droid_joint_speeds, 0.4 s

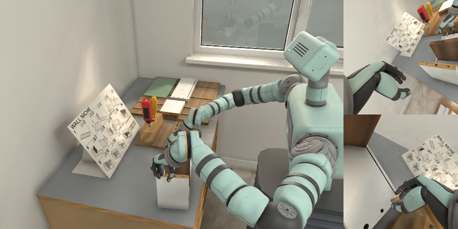R joints 55 41 -53 94 58 -71 58, 567 -106 43, 3 0 -100, 92 40 3, 18, tips 13 24 105, 21 55 106, 5 54 106. L joints 64 90 -43 115 105 -73 46, 498 296 264, 0 0 -100, -94 34 0, 20, tips 12 -23 104, 20 -55 105, 6 -56 106. Torso joints 242. Base. Camera 295 938 912, 22 -82 -52, -97 -25 -2

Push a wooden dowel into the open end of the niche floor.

[0.03, 0.01, 0.01, 0.00, 0.08, -0.03, 0.00, 0.75, 0.000, 0.000, 0.000, -0.003, 0.002, 0.000, 0.000, 0.004, 0.001, 0.00, 0.00, 0.00, 0.00, 0.00, 0.00, 0.00, 0.74, 0.000, 0.000, 0.000, 0.000, 0.000, 0.000, 0.000, 0.000, 0.000, 0.000, 0.000, 0.000, 0.000]
